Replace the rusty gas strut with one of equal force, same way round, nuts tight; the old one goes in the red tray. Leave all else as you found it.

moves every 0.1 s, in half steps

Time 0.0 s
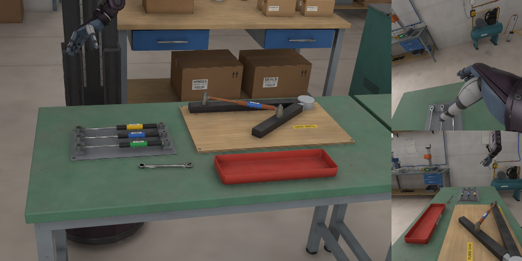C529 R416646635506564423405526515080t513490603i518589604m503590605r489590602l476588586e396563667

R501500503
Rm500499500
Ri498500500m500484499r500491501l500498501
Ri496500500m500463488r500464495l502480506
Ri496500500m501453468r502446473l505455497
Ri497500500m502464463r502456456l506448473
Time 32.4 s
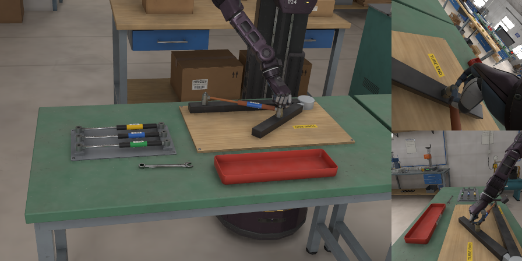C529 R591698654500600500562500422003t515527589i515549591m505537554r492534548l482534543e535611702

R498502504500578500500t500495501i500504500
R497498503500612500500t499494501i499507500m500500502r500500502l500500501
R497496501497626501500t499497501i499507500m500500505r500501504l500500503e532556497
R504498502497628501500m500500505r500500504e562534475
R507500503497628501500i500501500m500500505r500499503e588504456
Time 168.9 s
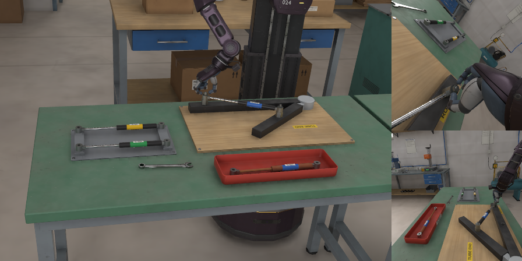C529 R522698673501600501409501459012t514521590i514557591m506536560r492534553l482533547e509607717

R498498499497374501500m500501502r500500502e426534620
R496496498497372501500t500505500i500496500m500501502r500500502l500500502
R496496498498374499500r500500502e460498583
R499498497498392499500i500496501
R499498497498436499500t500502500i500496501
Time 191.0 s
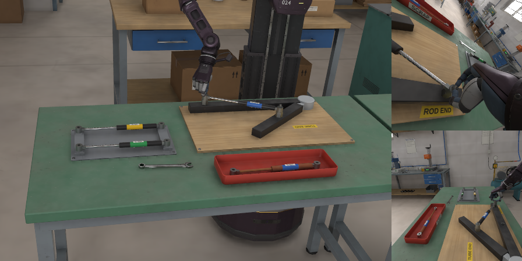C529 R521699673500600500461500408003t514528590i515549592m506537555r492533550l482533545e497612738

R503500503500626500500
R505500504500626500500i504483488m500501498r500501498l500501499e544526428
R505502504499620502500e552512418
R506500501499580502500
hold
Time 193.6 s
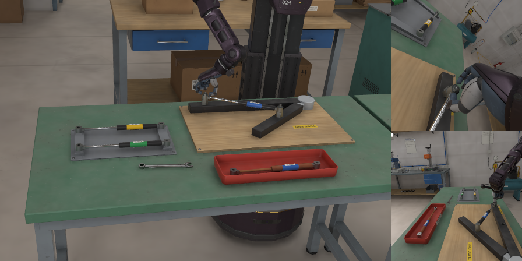C529 R522699673500600500401500516013t515521591i514557591m505537562r492534555l482533550e516611710

hold
hold
R500498500500464500500
R499496502500432500500
R500496504500442500500
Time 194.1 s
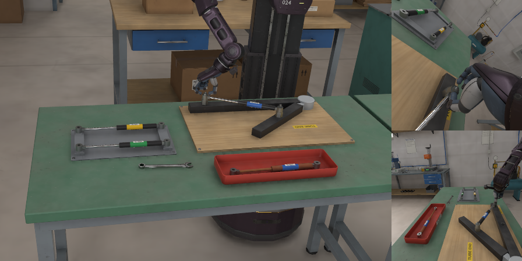C529 R522699673500600500401500488012t515522590i514557591m505537562r492534555l482533550e514609712

R501496503500474500500
hold
R503500499
hold
Rt500501500i500498500
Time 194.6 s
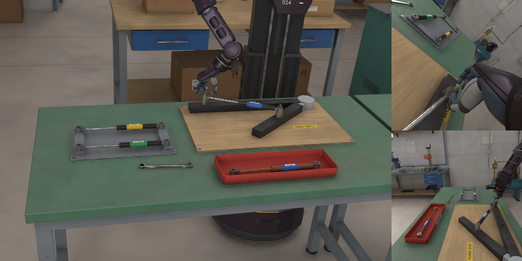C529 R521699673500600500401500483012t515522590i514557591m505537562r492534555l482533550e512609714

R504500502t500507498i501493497m500500499r500500499l500500498
R504502502t500504500i500495500m501500500r499500500l501500500
Rt500503501i500496501l501500500
Rt500501501i500497502m500500501r500500501l500500501
Ri501496501
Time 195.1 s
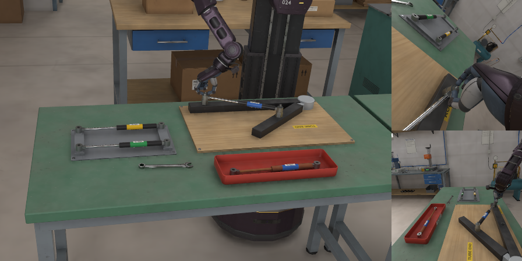C529 R522699673500600500401500483004t515526591i515551592m505536562r492534555l482533550e513609713

Ri501495500
R502500501t500499499i500499499
Rt501507497i501493496m500500499r500500499l500500499
Rt501514493i502488492m500500497r500500497l501500498
Rt502517491i503484490
Rm500500497l501500498
Rt502517491i502483489m500500497r500500498l501500498
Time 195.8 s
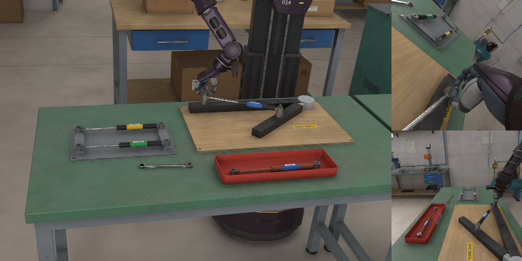C529 R522699673500600500401500483002t515528590i516549592m505536559r492534553l483533548e513609713

Rr500500498
Rm500500497r500500498l500500498
Rr500500498l500500498
R502500501500518500500
R504500502500550500500m500500498r500500498l500500498
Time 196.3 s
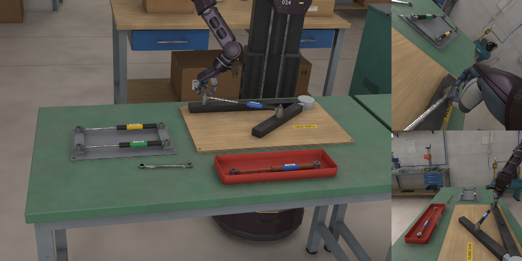C529 R522699673500600500401500487002t514528590i516549592m505536556r492533550l483533545e513609713

R504500502500574500500e530510472
R504500502500584500500e542502462
R504500500500568500500t503517490m500501499r500501499l500501499
R504500500500538500500
hold
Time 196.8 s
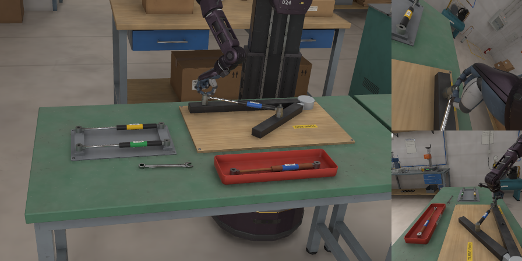C529 R522699673500600501408500540003t513528590i516549592m505537553r492534548l482534543e520610707

hold
Rt504513493i502486491l500501500
Rt501505498i500495498l500501500
Rt500499500i500501500l500499500
Rt499496500i499503500l500499500
R504500502t500494501i500505500
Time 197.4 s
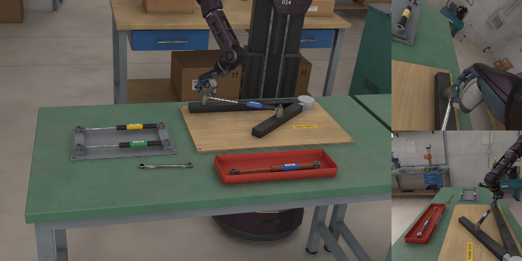C529 R522699673500600501409500541005t513527590i516551592m505537553r492534548l482534543e520610707

Rt501493500i499508500m500499504r500499502l500500502
Rt501497500i498508500m500500505r500499505
Rm500500505l500501504
Rt501501500i499500500m500500505l501499504
Ri500498500r500500502
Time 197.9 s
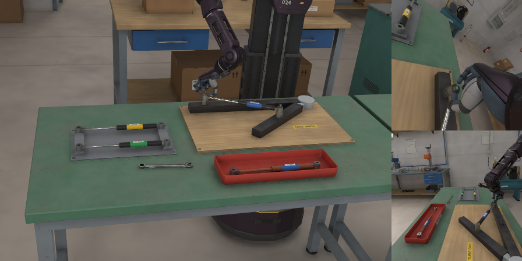C529 R522699673500600501409500541014t514522590i514559592m505537559r492533553l482534547e520611707

Rm500500503r499500503l500499503
Rr499500502
Rm500500501
Rr500501500
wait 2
R503498503
hold
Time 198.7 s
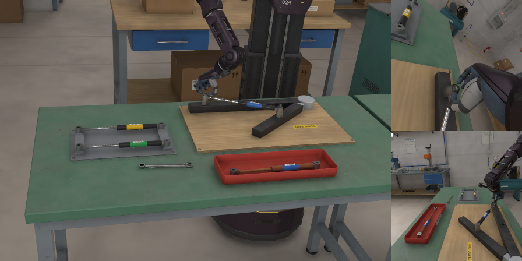C529 R522699673500600500409500541012t514522590i514557592m505537562r492534555l482533550e520611707

hold
hold
R500498500500468500500e490488507
R499498502500432500500
R499496502500410500500
R498496504498404499500
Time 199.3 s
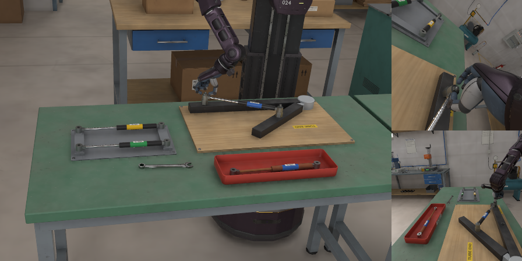C529 R522699673500600501400500504012t514522590i514557592m505537562r492534555l482533550e516608709

R499498502498404499500e446500557
R501500503500406500500e437520575
R499498502500414500500e443524577
R499496502498426499500e452516573
R500496500497456501500
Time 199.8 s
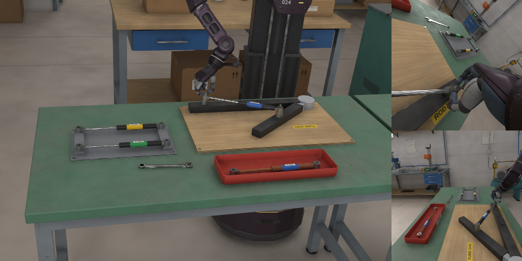C529 R521698673500600501425501434012t514522590i514557592m505537562r492534555l482533550e504610725

hold
R503500499500498500500
hold
R499500502
R499500502t500502499i500498499
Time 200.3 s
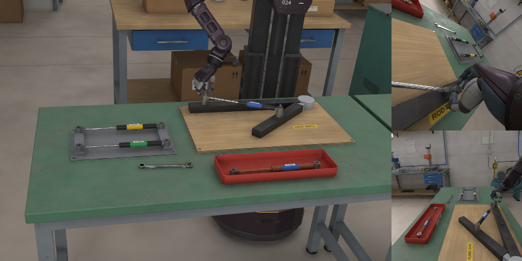C529 R521698673500600500430500428012t514522590i514557592m505537562r492534555l482533550e502610727

R502502501t501507498i502492497m500500498r500500499l501500498
Rt501504500i501495500m500500501r500500501l501500500
Rt500503501i500496501m500500501r500500501
R503500499t500499501i500497501m500500501r500500501l500500501
Rt499496500i500496500
Rt500496500i501495500
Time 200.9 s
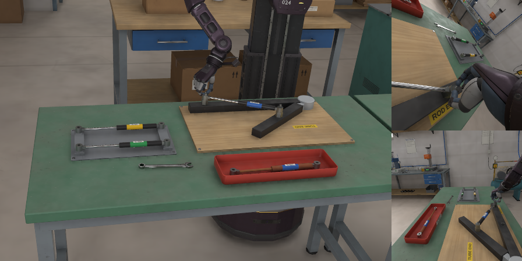C529 R521699673500600500430500429005t515525590i515550592m505536562r492534556l482533550e503610727

Rt500502499i500497499
Rt501511496i501492495m500500498r500500498l500500498
Rt502518492i503487491m500500497l501500498
Rt502517491i503485489r500500497
Rt502518491i504483489m500500497l501500498
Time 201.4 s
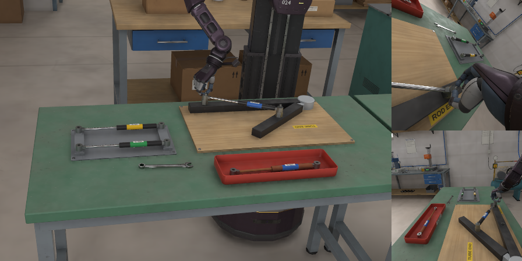C529 R521699673500600500430500429003t515527590i515549592m505537560r492534554l483533549e503610727

Rr500500498
Rm500500497r500500498l500500498
Ri504483487r500500498l500500498
hold
R502500501500518500500m500500498r500500498l500500498
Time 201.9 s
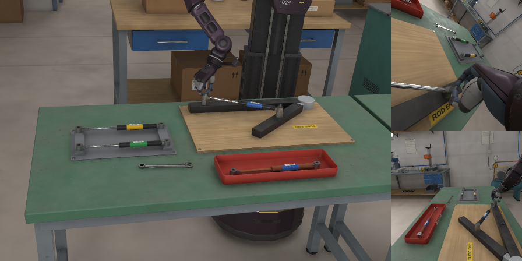C529 R521699673500600500430500429002t514528590i515549592m505537556r492534551l482533546e503610727

R504500502500550500500
R504500502500574500500
R505500502500584500500m500501498r500501498l500501499
R505500504500570500500
R505500504499538502500
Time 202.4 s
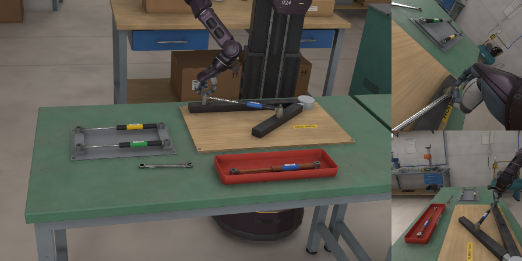C529 R522699673500600500403500478003t511528590i515550592m505538553r492534548l482534544e509613719

hold
R503500503500502500500
hold
hold
R505500504500542500500t507517490i504482488r500501499l500501499e526484468
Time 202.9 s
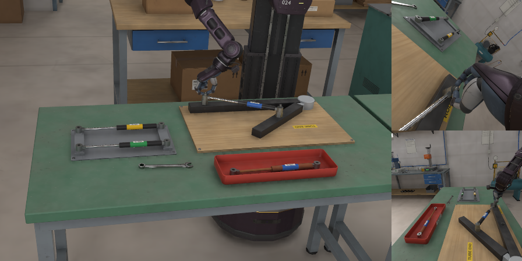C529 R522699673500600500402500481003t512528590i515550592m505538553r492535548l482534544e509614718

R505500504500578500500e551478440
R505500502502568501500
R505500504500532500500
hold
hold
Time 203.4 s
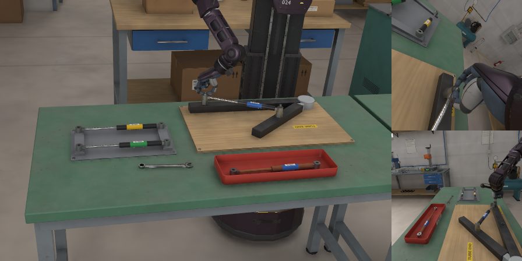C529 R522699672500600500402500518004t511527590i515550592m505538553r492535547l482535543e516611710

R506500507t506514493i503486491
Rt502505498i501495497
Rt500499500i500501500
Rt500496500i500503500
Rt499494501i499505500
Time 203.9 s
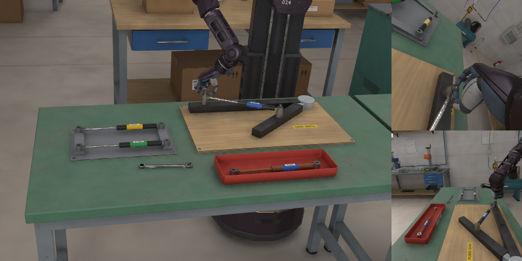C529 R522699673500600500402500518007t512525590i515552592m505538553r492535547l482535543e516611710

Rt501494501i499507500m500499504r500500503l500500502
Rt502497500i499506499m500499506r500499503l500499503
Ri499503499m500499506r500499506l501498505
Rt502501499i500500499m500500505l500499503
Rt501501500r500499504l500500503
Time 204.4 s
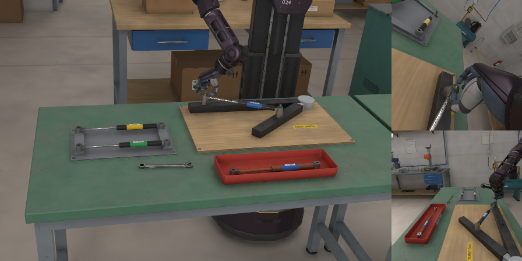C529 R522699673500600500402500518013t514522590i514558591m505536560r492534553l482533547e516611710

Ri500499500m500500502l500500502
Rr500500502l501500502
Rm500500501
hold
R502486501e502484495
R502466501e500464496
R517452506500488500500e501452494
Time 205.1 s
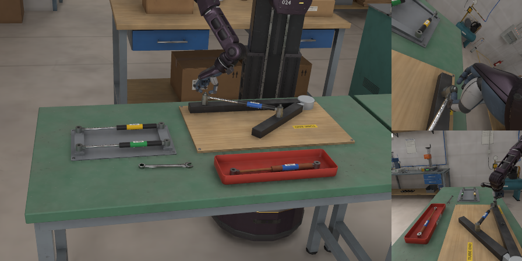C529 R522696673500600500402501518012t514522591i514557591m505536562r492534555l483533550e516608710

R543452511502468501500e501450494
R573466518502448501500e508466493
R594484521499432502500
R604500523500424500500
R607506525500422500500
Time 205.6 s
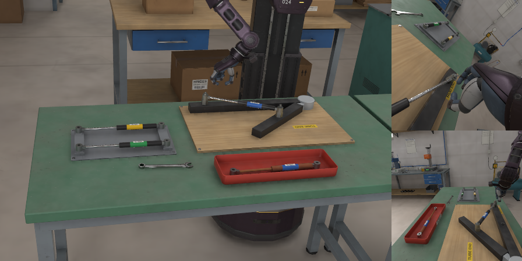C529 R540690677500600500404500473012t514522591i514557591m505536562r492534555l483533550e519601707

R608504523501422498500
R608504523500422500500e547498464
R602506522500426500500e551498466
R591508522500434500500
R568516515501452498500
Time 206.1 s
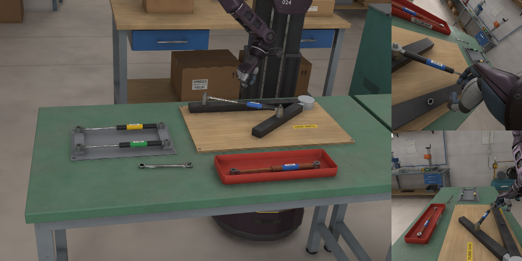C529 R565691682499600500440499420012t514522591i514557591m505536562r492534555l483533550e531602699

R540528509501472498500
R515530505501488498500
R505518502500496500500
hold
hold
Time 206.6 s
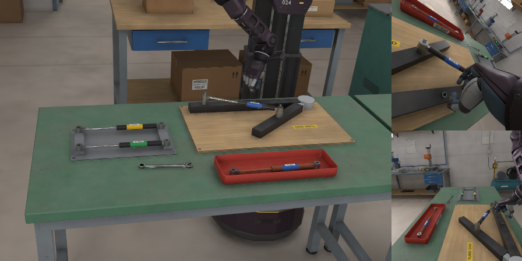C529 R570696683500600500451500413012t514522591i514557591m505536562r492534555l483533550e534605697

hold
R501514503500494500500
R500532504500486500500
R500542504500484500500
R500540504500488500500e498534505
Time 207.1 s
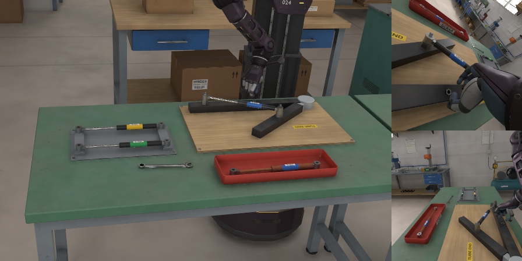C529 R570702684500600500458500409012t514522591i514557591m505536562r492534555l483533550e535609697

R501534503500492500500e491534509
R501530503e491532509
R502522501e497526507
R501516503e503518503
R502508501
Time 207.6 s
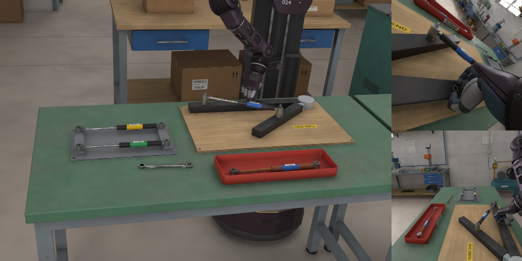C529 R569708684500600500460500408012t514522591i514557591m505536562r492534555l483533550e534615699

hold
hold
Rt500504500i500496501
hold
Ri500496501
Rt501502500i501495500
